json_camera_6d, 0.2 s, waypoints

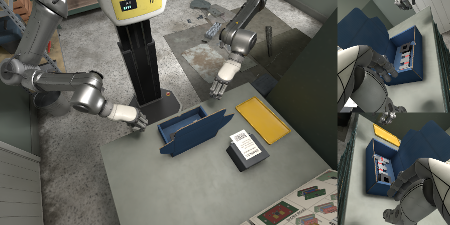R -135 51 713, 17 56 81, 98 -5 -17, 24, tips 15 30 134, 25 70 135, 7 71 135, -11 71 131. L 229 -102 790, -1 63 78, 59 -62 51, 58, tips 13 -14 134, 25 -88 136, 6 -88 135, -11 -88 131. Base. Camera 766, -3 -51 -86
{"right": {"position": [-0.135, 0.051, 0.713], "rotation": [0.052, -0.830, 0.555, 0.984, -0.052, -0.170], "gripper": 0.024, "thumb": [0.015, 0.030, 0.134], "index": [0.025, 0.070, 0.135], "middle": [0.007, 0.071, 0.135], "ring": [-0.011, 0.071, 0.131]}, "left": {"position": [0.229, -0.102, 0.790], "rotation": [-0.807, -0.462, 0.369, 0.591, -0.623, 0.513], "gripper": 0.058, "thumb": [0.013, -0.014, 0.134], "index": [0.025, -0.088, 0.136], "middle": [0.006, -0.088, 0.135], "ring": [-0.011, -0.088, 0.131]}, "base": [0.000, 0.000, 0.000]}

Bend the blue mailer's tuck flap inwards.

{"right": {"position": [-0.118, 0.054, 0.685], "rotation": [0.106, -0.862, 0.496, 0.932, -0.087, -0.351], "gripper": 0.036, "thumb": [0.014, 0.023, 0.134], "index": [0.025, 0.078, 0.135], "middle": [0.007, 0.078, 0.135], "ring": [-0.011, 0.078, 0.131]}, "left": {"position": [0.230, -0.093, 0.760], "rotation": [-0.842, -0.452, 0.295, 0.520, -0.533, 0.667], "gripper": 0.062, "thumb": [0.013, -0.012, 0.134], "index": [0.024, -0.089, 0.136], "middle": [0.006, -0.090, 0.135], "ring": [-0.011, -0.090, 0.131]}, "base": [0.000, 0.000, 0.000]}
